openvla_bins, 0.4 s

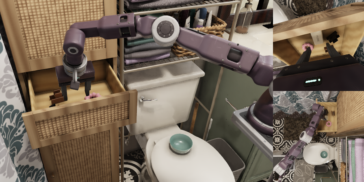R -209 10 913, -17 53 83, -93 20 -32, 64. Camera 1106, 3 -80 -60

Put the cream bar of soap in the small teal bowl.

128 134 130 121 126 125 155
